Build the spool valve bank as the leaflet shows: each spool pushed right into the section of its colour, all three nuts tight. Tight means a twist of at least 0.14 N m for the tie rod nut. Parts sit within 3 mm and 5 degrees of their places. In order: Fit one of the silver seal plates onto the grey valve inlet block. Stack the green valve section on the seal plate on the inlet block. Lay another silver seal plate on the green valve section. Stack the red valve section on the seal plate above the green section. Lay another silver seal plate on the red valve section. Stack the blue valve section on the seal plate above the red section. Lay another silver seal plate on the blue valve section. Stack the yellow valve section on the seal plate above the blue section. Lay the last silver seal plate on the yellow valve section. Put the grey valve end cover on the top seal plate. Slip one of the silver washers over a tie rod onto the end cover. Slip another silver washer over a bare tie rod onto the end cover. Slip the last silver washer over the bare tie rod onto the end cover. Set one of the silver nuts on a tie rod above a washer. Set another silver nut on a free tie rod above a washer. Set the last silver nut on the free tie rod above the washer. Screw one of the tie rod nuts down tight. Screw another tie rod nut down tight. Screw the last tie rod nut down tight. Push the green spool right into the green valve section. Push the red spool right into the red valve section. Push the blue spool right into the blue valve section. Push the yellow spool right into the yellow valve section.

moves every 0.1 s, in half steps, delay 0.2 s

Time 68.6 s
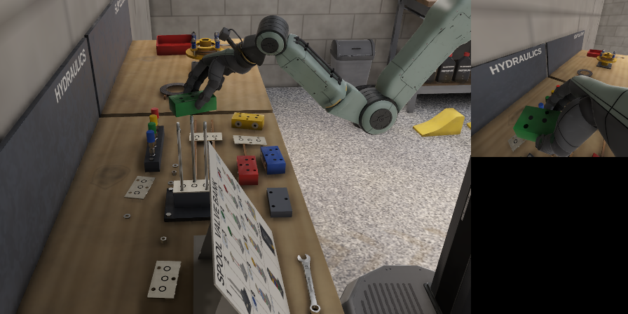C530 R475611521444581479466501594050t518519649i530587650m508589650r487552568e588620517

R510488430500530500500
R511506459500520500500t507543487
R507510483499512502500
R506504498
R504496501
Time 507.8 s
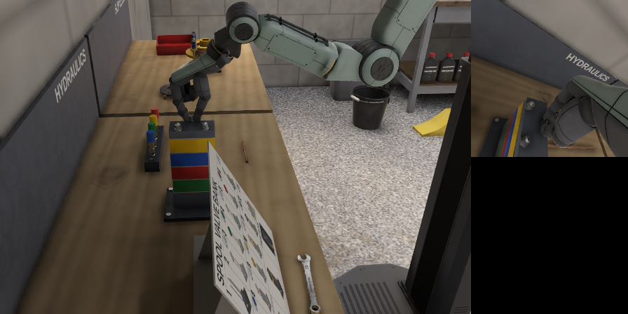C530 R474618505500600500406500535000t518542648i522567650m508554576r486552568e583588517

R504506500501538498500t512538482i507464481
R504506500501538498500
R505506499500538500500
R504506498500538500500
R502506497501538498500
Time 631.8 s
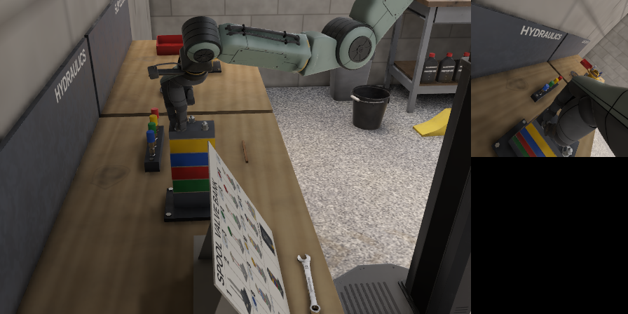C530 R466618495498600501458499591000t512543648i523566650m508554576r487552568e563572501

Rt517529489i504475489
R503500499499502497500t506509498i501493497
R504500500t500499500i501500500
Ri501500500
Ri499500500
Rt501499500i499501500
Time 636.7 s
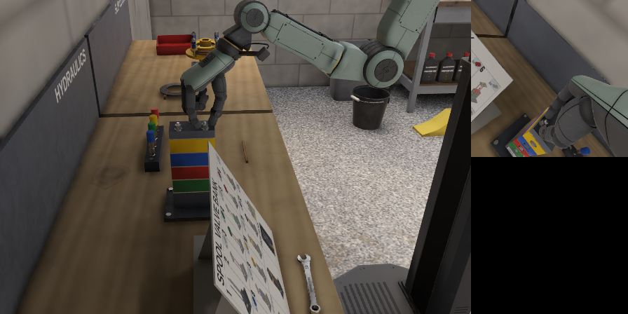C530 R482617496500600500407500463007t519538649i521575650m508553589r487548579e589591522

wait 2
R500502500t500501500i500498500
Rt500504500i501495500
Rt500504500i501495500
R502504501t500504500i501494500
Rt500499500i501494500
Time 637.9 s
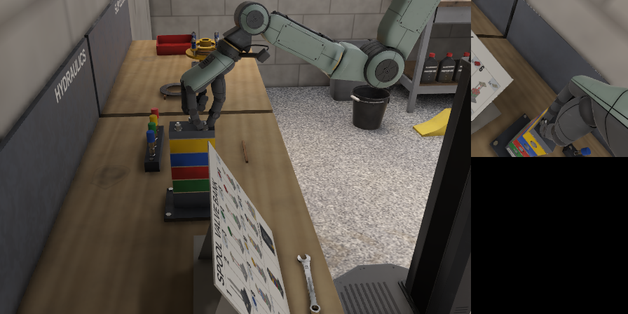C530 R482618496499600500407499464000t519542648i522568650m508553589r487548579e589591522

R502502501501526498500m500500496r500500497
R502502501500530500500m500500496r500500497
R503502499500532500500m500500496r500501497
R502502501501534498500m500500496r500501497
R502502501501532498500
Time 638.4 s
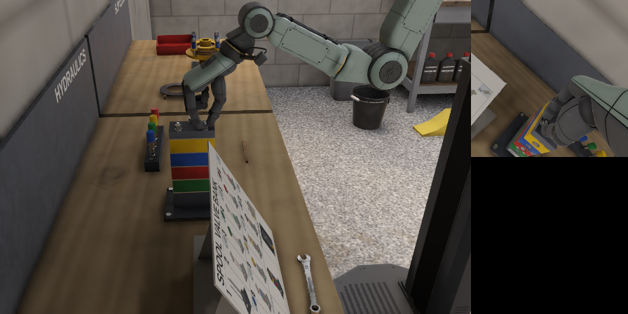C530 R482618496499600500402499482000t517543648i523568650m508552582r487548573e591591521

R502502501501532498500t510537483i506464480m500501497r500501497
R502502501501532498500
R502502504500532500500t513536483m500501498r500501498
R502502504502534501500
R502502504503534499500t516537483i506465481m500501499r500501499
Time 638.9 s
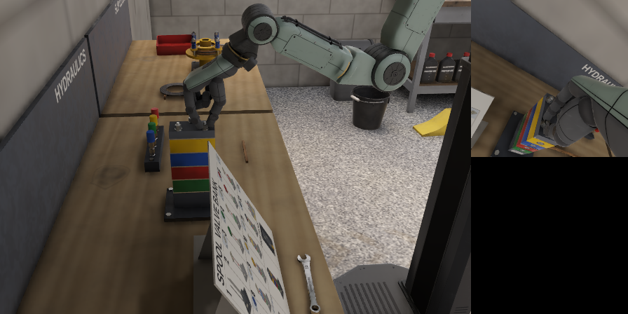C530 R482618496500600499401500510000t513544647i523567650m508553577r487550569e591591518

R502502504501530498500
R504500505501518498500
R504500505501508498500t520537483i506466482
hold
hold
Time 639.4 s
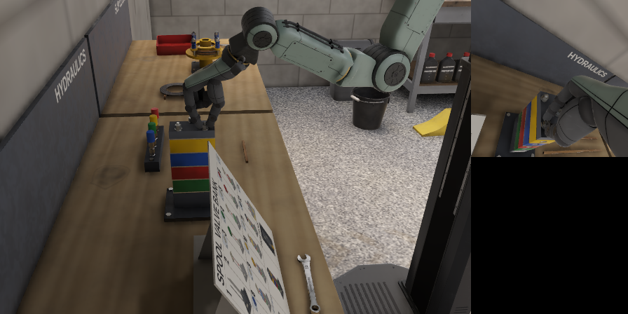C530 R482618496499600500407499536000t510544647i523566649m508554576r487551567e590590515

R502498501500500500500t521537482
hold
Rt523538482i506467482
hold
R500500500500500500500
Rt524538481
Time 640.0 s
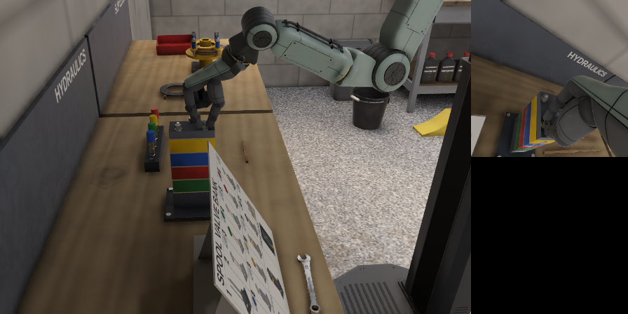C530 R482618496499600499407499536000t511544647i523566650m508554576r487551567e590590515

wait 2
Rt522538482i505468483
R502500501t513519494i502484493
R503500502501502498500t500499500i499500500
R504500505i499500500
R504500505501502498500t500499500i500500499
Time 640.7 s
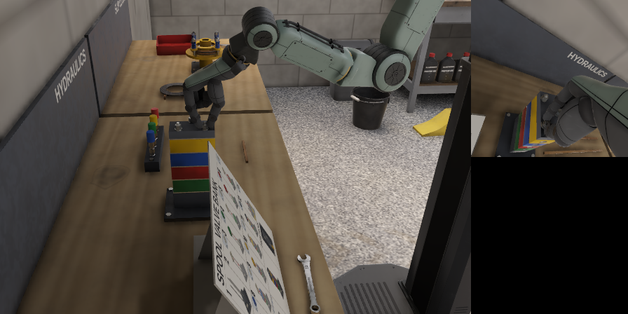C530 R482618496499600499407499536000t511544647i523567650m508554576r487551567e590590515

Rt501499500i500499499
R503502502t501499500i500500499
Rt502495500i500503499m500500501r500499501
Rt505495501i499505500m500499506r500498506
Rt506496501i498506500m500499507r500497508
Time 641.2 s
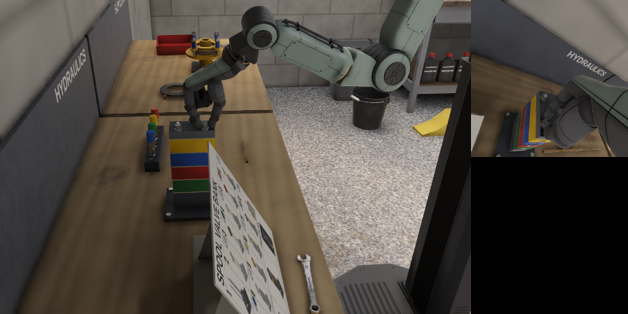C530 R483618496500600500407500536002t511541647i523571650m508554576r487551567e590590515

Rt505498501i497506501m500500507r500498508
R500498500m500501505r500500506
Rt502500501i498503501m500500503r500500504
R499496502i499501500m500500503
R500492500i500498500
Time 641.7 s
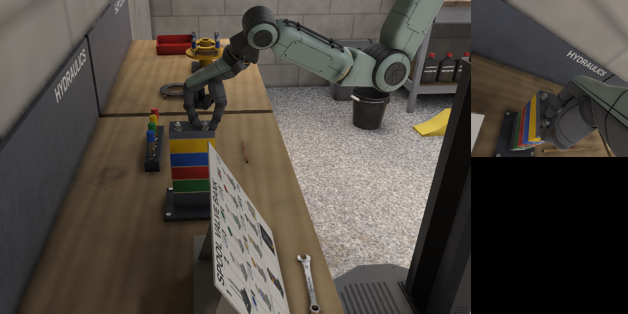C530 R483618496500600500407500537011t518536648i520578650m508554585r487548578e590590515

Rt501500500i500497500m499500502r500500501
Rm499500502
hold
Rm500499502
hold
R498486503
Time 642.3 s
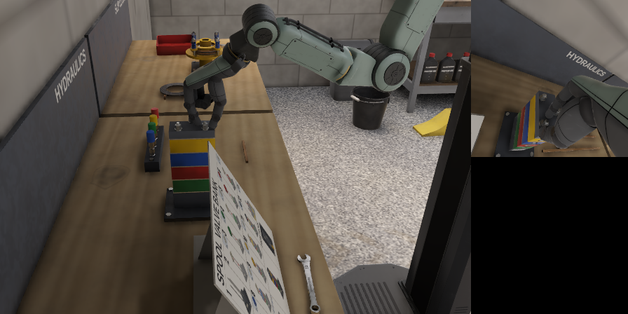C530 R483617496500600500407500537009t519537649i521576651m508553588r487548580e589590514

R496468507503500499500
R489458519505498499500
R479458539510498499500
R470454559514496499500
R463444571515496498500
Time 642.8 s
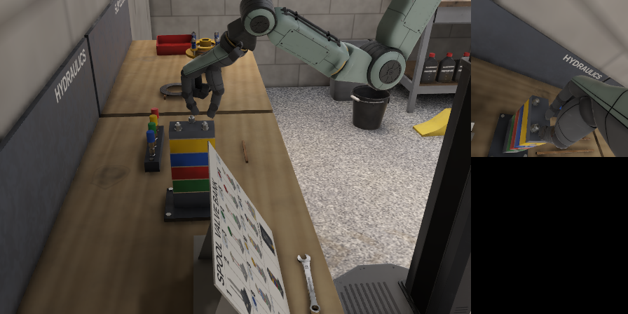C530 R481610500500600503407499536009t519537649i521576650m508552590r487548580e586589514

R462440575517496499500
R464440569516496500500
R471450557514498499500
R478462541514498499500
R488476523
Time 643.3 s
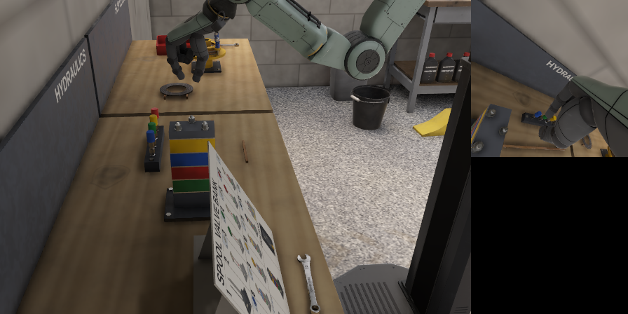C530 R471595519501598517405495532009t519537649i521576650m508552590r487548580e575584517

hold
R500498500502500501500
hold
hold
Rt500498500i500503500m500500501
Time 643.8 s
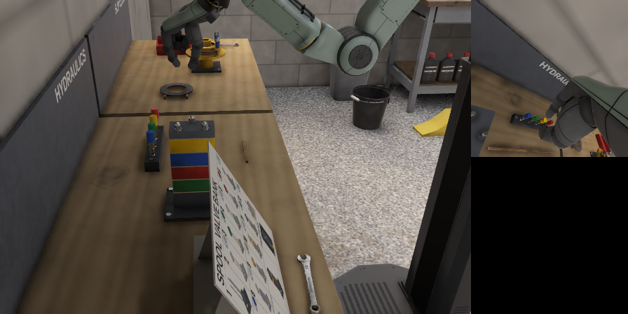C530 R469590524501597523405493531009t519537649i521576650m508552590r487548580e571581517

Rt500487502i500516502m499502515
Rt500469502i502529502m498514539
Rt500460500i506536500m499549554
Rt500466497i508529498m499562541
Rt500479496i508520497m502555518
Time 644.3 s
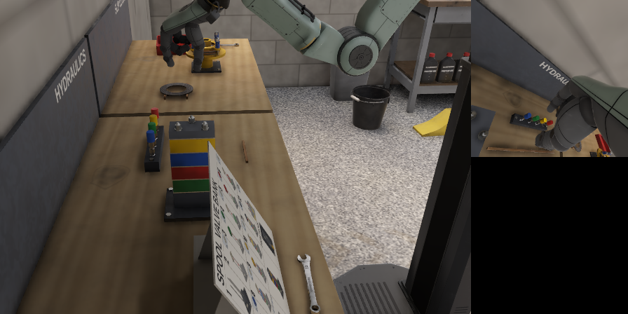C530 R469591524501597523405493531032t519523651i521593653m507554609r487548580e571581517

Rm502529503
Rm502513500
hold
R500504500
R500516500e500516500
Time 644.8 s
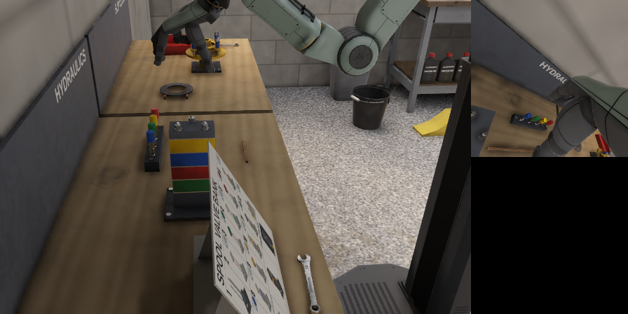C530 R469591524501597523405493531115t519487647i531624650m508625650r487548580e571581517

R500532500e499534502
R500544500e502544501
R499552502e503544502
R500548500e503542502
R500542500e502540501
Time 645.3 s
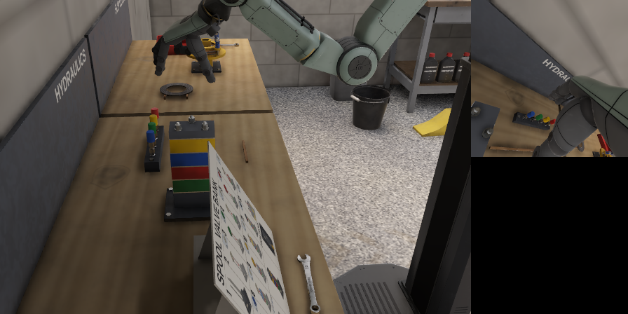C530 R469599524501597523405493531115t519487647i531624650m508626650r487548580e571587517

R500536500e500538500
R502538501e500538500
R500536500e500538500
R500538500e500538500
R500532500e497538501
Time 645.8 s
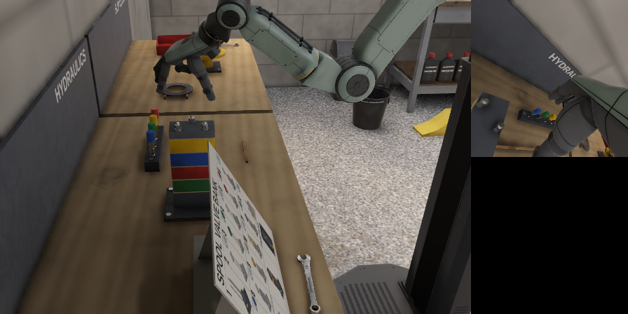C530 R469610524501597523405493531115t519487647i531624650m508626650r487548580e572599517

R500520500e494530499
hold
hold
hold
hold
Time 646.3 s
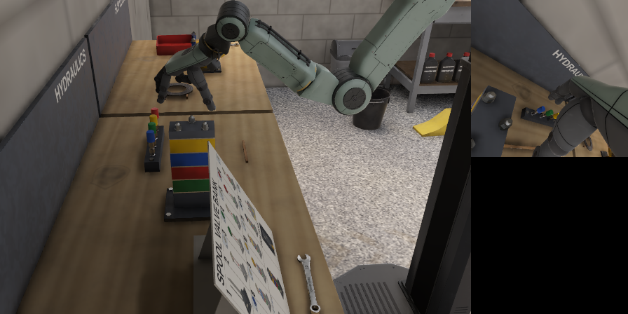C530 R469616524501597523405493531115t519487647i531624650m508626650r487548580e571607517

hold
R497502510509494496500t500503501i500497500m500497500
R491506520520486493500t500506501i500494500m500493500
R480512542530480492500t500509501i500492500m500490500
R471518562538474490500t500510501i500492499m500489500
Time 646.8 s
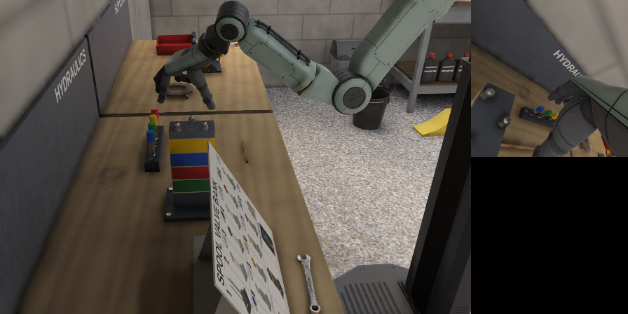C530 R468616525502596528404494527115t519488648i530620651m508624650r487548580e570606517

R465524575543470490500t500511500i500492499m500490500
R461530577545470494500t500511500i500491500m500490500
R459534573548470498500t500510500i500490500m500489500
R458538568550468502500t500509500i500490500m500489500
R459542562549468503500t500510500i500489500m500489500
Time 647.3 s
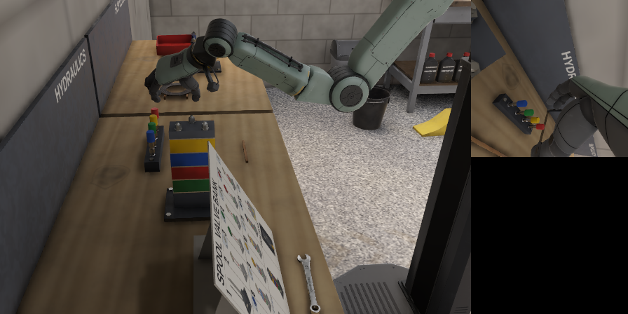C530 R459622545497578562400496500083t520505649i530606650m508607650r487548580e570606520

R460546555550468506500t500509500i500489500m500489500
R459550550548468510500t500509500i500489500m500489500
R461554538546470513500t500509500i500495500m500495500
R468544523537474512500t500509500i500495500m500495500
R476538509525480508500t500502499m500497499
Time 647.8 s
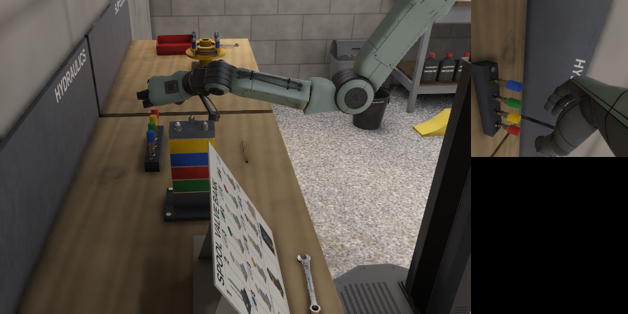C530 R446632562473542586405499470051t520519649i530589650m508590650r487548580e575610525

R482532508521484508500t501513497i500489498m500490497r500500497
R484536504517486507500t500501500i500498500m500498500r500501500
R484542500510492503500t500505500i500497500m500498500r500501500
R486538496503496502500t499497502i500504501m500503502r500500502
R493520496t500499500
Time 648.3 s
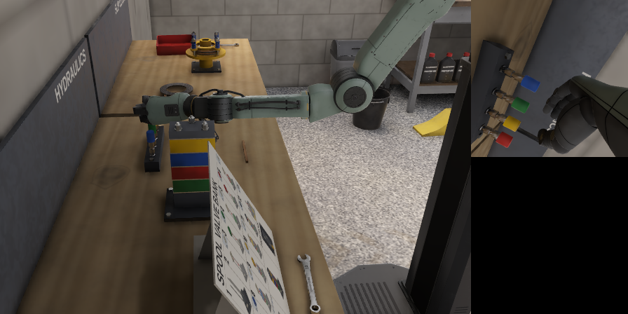C530 R439642564456520588410500456034t520529648i530582650m508583649r487549579e576610527

Rt500498500
hold
hold
R499516502
R499532502
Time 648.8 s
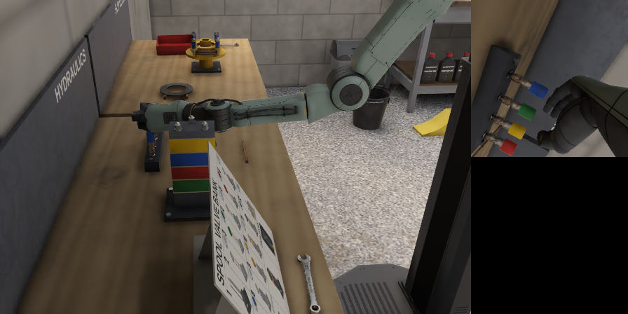C530 R438645564455519587411500455038t519528648i530584650m508585650r487548580e573608527

R499536502
R500534500
R500532500
R500528500
hold
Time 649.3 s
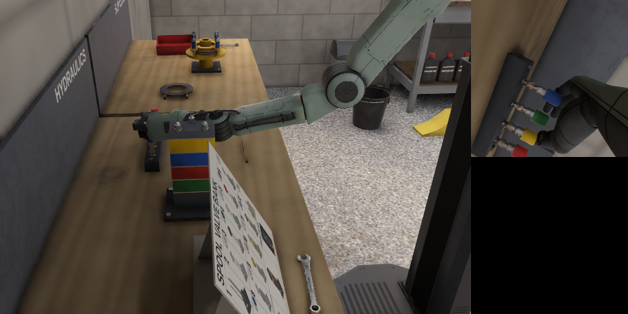C530 R438653564455519587411500455038t519528648i530585650m508585650r487548580e570607527

R500506500
hold
hold
Rt500502500i500498500m500497500
Rt500505500i500494500m500494500
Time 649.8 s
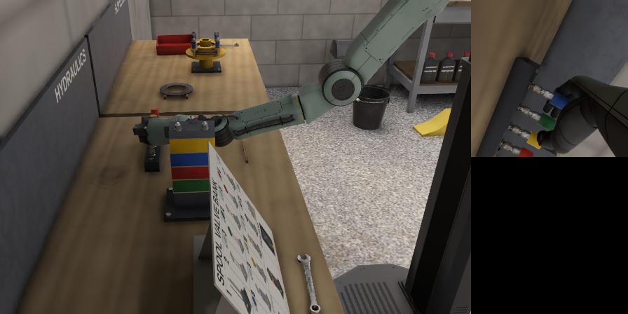C530 R437656564455519587411500455038t520528648i530585650m508585650r487548580e568605527

hold
Rt500504500i500494500m500494500
Rt500503500i500494499m500494499
Rt500503500i500494499m500494499
Rt500504500i501500500m500494500
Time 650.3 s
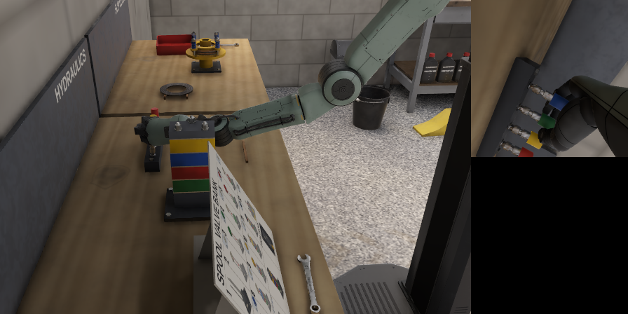C530 R437656564455519587411500455025t520533649i530578650m508577650r487548580e568605527

Rt500499500i500501500m500499500
Rt500508498i499497499m500497498r500500498
Rt501518495i499491498m500493496r500500496
R500498500t502525492i498488497m499489495
R500486500r500500496
